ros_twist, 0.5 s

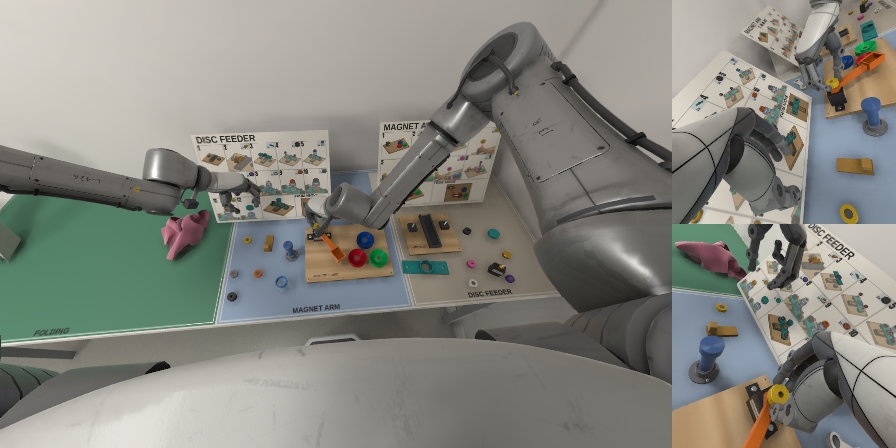R 517 19 83, -1 2 -100, 81 59 1, 22, tips 15 29 134, 26 67 135, 6 67 134, -11 46 60. L 576 239 132, 0 -1 -100, -51 86 -1, 41, tips 14 -22 134, 25 -79 136, 7 -80 135, -11 -43 71. Base. Head -5 57. Camera 126 -5 692, 54 -5 -84, -9 -100 0

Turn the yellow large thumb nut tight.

right_twist: {linear: {x: 0.000, y: -0.003, z: 0.000}, angular: {x: -0.01, y: 0.01, z: -2.05}}
right_gripper: {position: 0.007}
right_thumb: {thumb_x: 0.000, thumb_y: 0.000, thumb_z: 0.000}
right_index: {index_x: -0.001, index_y: 0.003, index_z: 0.001}
right_middle: {middle_x: -0.001, middle_y: 0.002, middle_z: -0.001}
right_ring: {ring_x: 0.000, ring_y: 0.000, ring_z: 0.000}
left_twist: {linear: {x: 0.000, y: 0.001, z: 0.000}, angular: {x: 0.00, y: 0.00, z: 0.00}}
left_gripper: {position: 0.041}
left_thumb: {thumb_x: 0.000, thumb_y: 0.000, thumb_z: 0.000}
left_index: {index_x: 0.000, index_y: 0.000, index_z: 0.000}
left_middle: {middle_x: 0.000, middle_y: 0.000, middle_z: 0.000}
left_ring: {ring_x: 0.000, ring_y: 0.000, ring_z: 0.000}
cmd_vel: {linear: {x: 0.000, y: 0.000}, angular: {z: 0.000}}
head: {pan: 0.00, tilt: 0.00}
